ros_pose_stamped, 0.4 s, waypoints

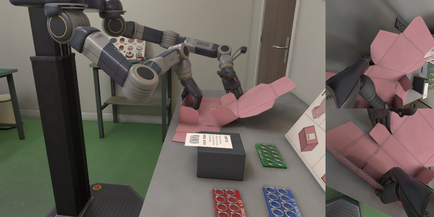R 449 22 817, -34 3 -94, 94 -4 -34, 0, tips 16 40 122, 20 53 123, 4 54 123, -13 52 120, -27 56 109. L 623 77 890, -31 -92 -23, -60 0 80, 96, tips 15 36 106, 21 -130 106, 4 -130 108, -13 -131 104, -31 -126 83. Base. Camera 509 -1001 1158, -15 94 -32, 99 16 -1
right_pose: {position: {x: 0.4490, y: 0.0216, z: 0.8167}, orientation: {x: -0.713, y: -0.680, z: 0.115, w: 0.129}}
right_gripper: {position: 0.0000}
right_thumb: {thumb_x: 0.0161, thumb_y: 0.0396, thumb_z: 0.1220}
right_index: {index_x: 0.0204, index_y: 0.0530, index_z: 0.1235}
right_middle: {middle_x: 0.0038, middle_y: 0.0536, middle_z: 0.1233}
right_ring: {ring_x: -0.0126, ring_y: 0.0521, ring_z: 0.1204}
right_little: {little_x: -0.0274, little_y: 0.0555, little_z: 0.1093}
left_pose: {position: {x: 0.6230, y: 0.0765, z: 0.8899}, orientation: {x: 0.701, y: -0.353, z: 0.087, w: 0.613}}
left_gripper: {position: 0.0960}
left_thumb: {thumb_x: 0.0151, thumb_y: 0.0360, thumb_z: 0.1065}
left_index: {index_x: 0.0211, index_y: -0.1304, index_z: 0.1062}
left_middle: {middle_x: 0.0036, middle_y: -0.1300, middle_z: 0.1079}
left_ring: {ring_x: -0.0127, ring_y: -0.1311, ring_z: 0.1042}
left_little: {little_x: -0.0311, little_y: -0.1255, little_z: 0.0827}
base: {forward: 0.0000, left: 0.0000, turn_left: 0.000}

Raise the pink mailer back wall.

right_pose: {position: {x: 0.4434, y: 0.0209, z: 0.8061}, orientation: {x: -0.711, y: -0.679, z: 0.127, w: 0.133}}
right_thumb: {thumb_x: 0.0180, thumb_y: 0.0604, thumb_z: 0.1128}
right_index: {index_x: 0.0199, index_y: 0.0429, index_z: 0.1198}
right_middle: {middle_x: 0.0040, middle_y: 0.0510, middle_z: 0.1223}
right_ring: {ring_x: -0.0124, ring_y: 0.0509, ring_z: 0.1199}
right_little: {little_x: -0.0273, little_y: 0.0560, little_z: 0.1093}
left_pose: {position: {x: 0.5729, y: 0.0799, z: 0.8793}, orientation: {x: 0.684, y: -0.463, z: 0.155, w: 0.542}}
left_thumb: {thumb_x: 0.0151, thumb_y: 0.0362, thumb_z: 0.1064}
left_index: {index_x: 0.0215, index_y: -0.1297, index_z: 0.1068}
left_middle: {middle_x: 0.0036, middle_y: -0.1301, middle_z: 0.1079}
left_ring: {ring_x: -0.0125, ring_y: -0.1304, ring_z: 0.1047}
left_little: {little_x: -0.0312, little_y: -0.1259, little_z: 0.0828}
base: {forward: 0.0001, left: 0.0000, turn_left: 0.000}
